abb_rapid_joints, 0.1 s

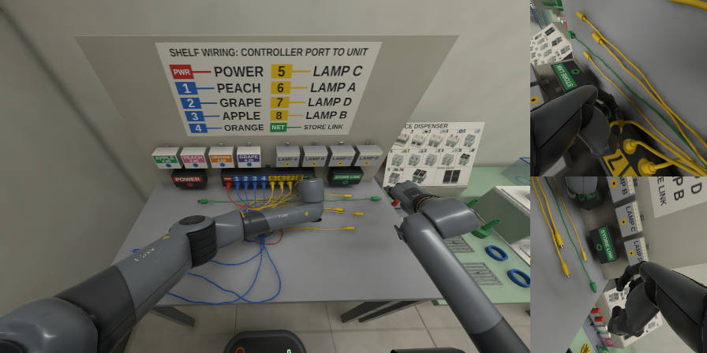R joints -21 42 8 129 9 -57 0, 479 -465 142, 26 -53 -81, 96 22 17, 16, tips 17 24 107, 26 68 109, 6 44 75, -13 41 67. L joints 58 -1 -73 60 8 -57 -15, 642 -163 53, 73 42 -54, -23 89 39, 0, tips 13 -36 107, 25 -54 110, 6 -44 64, -13 -42 57. Torso joints 698. Base. Camera 131 -2 617, 72 -2 -70, -3 -100 0
T_ROB_R: MoveAbsJ [-21.3,41.5,7.5,129.4,8.9,-57.3,-0.4], vmax, fine, tool0;
T_ROB_R: g_MoveTo 15.6;
T_ROB_R: Set_thumb [17.2,23.8,107.4];
T_ROB_R: Set_index [25.9,68.3,109.0];
T_ROB_R: Set_middle [5.6,43.5,74.7];
T_ROB_R: Set_ring [-13.1,40.6,66.8];
T_ROB_L: MoveAbsJ [57.6,-1.2,-73.1,59.9,8.2,-57.5,-14.7], vmax, fine, tool0;
T_ROB_L: g_MoveTo 0.0;
T_ROB_L: Set_thumb [12.7,-35.6,106.6];
T_ROB_L: Set_index [24.5,-54.3,110.4];
T_ROB_L: Set_middle [5.6,-44.2,64.0];
T_ROB_L: Set_ring [-13.5,-42.0,57.0];
Set_torso [698.4];
Set_base [0.0,0.0,0.0];

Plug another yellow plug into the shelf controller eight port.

T_ROB_R: MoveAbsJ [-21.2,41.5,7.5,129.2,8.9,-57.3,-0.4], vmax, fine, tool0;
T_ROB_R: g_MoveTo 15.7;
T_ROB_R: Set_thumb [16.9,23.0,107.8];
T_ROB_R: Set_index [26.0,68.3,108.9];
T_ROB_R: Set_middle [5.6,43.5,74.8];
T_ROB_R: Set_ring [-13.2,40.6,66.9];
T_ROB_L: MoveAbsJ [58.1,-1.6,-72.9,58.9,8.6,-57.1,-14.9], vmax, fine, tool0;
T_ROB_L: Set_thumb [20.7,-55.3,95.8];
T_ROB_L: Set_index [22.7,-34.1,94.2];
T_ROB_L: Set_middle [5.6,-44.2,63.9];
T_ROB_L: Set_ring [-13.2,-41.2,57.5];
Set_base [0.1,0.0,0.0];
